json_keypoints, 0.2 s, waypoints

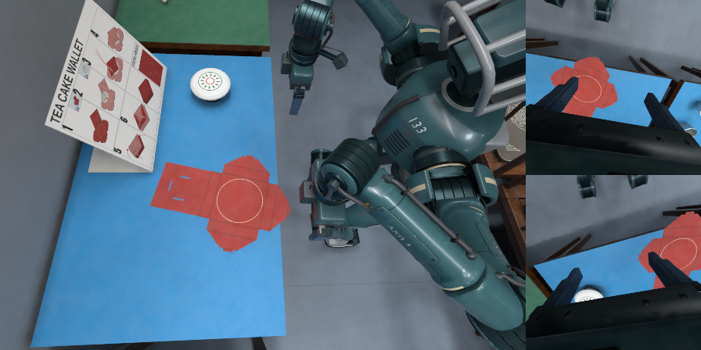R 414 -50 227, 0 0 -100, 0 100 0, 110. L 386 275 259, 0 0 -100, 0 100 0, 110. Base. Camera 526 434 798, -6 -39 -92, -100 -2 7
{"right": {"points": [413.7, -50.4, 346.7, 413.6, -115.5, 226.7, 413.7, 14.5, 226.6]}, "left": {"points": [385.9, 275.3, 378.9, 385.8, 340.2, 258.9, 386.0, 210.2, 259.0]}, "base": [0.0, 0.0, 0.000]}

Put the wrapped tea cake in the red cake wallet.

{"right": {"points": [413.5, -50.8, 346.8, 413.4, -115.7, 226.8, 413.4, 14.3, 226.8]}, "left": {"points": [385.6, 274.9, 379.2, 385.6, 339.9, 259.1, 385.8, 209.9, 259.2]}, "base": [12.9, 18.5, -0.004]}
